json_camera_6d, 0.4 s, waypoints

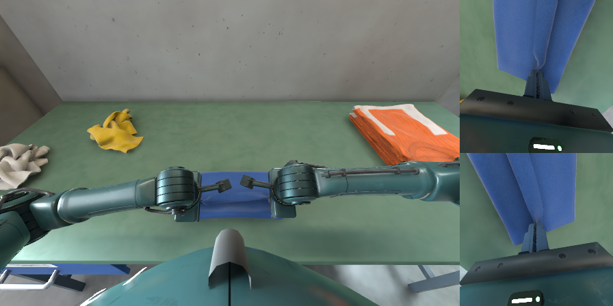R 122 129 514, 2 35 94, 1 -94 35, 3. L -95 135 507, -1 35 94, 0 94 -35, 3. Base. Head 0 45. Camera 1287, 0 -71 -71
{"right": {"position": [0.122, 0.129, 0.514], "rotation": [-1.000, -0.002, 0.017, 0.008, -0.935, 0.353], "gripper": 0.003}, "left": {"position": [-0.095, 0.135, 0.507], "rotation": [1.000, 0.004, 0.006, -0.001, 0.937, -0.350], "gripper": 0.003}, "base": [0.000, 0.000, 0.000], "head": [-0.001, 0.787]}

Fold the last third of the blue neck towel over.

{"right": {"position": [0.123, 0.130, 0.513], "rotation": [-1.000, -0.001, 0.018, 0.008, -0.923, 0.385], "gripper": 0.017}, "left": {"position": [-0.096, 0.135, 0.505], "rotation": [1.000, 0.012, -0.002, -0.012, 0.924, -0.382], "gripper": 0.017}, "base": [0.000, 0.000, 0.000], "head": [-0.001, 0.786]}
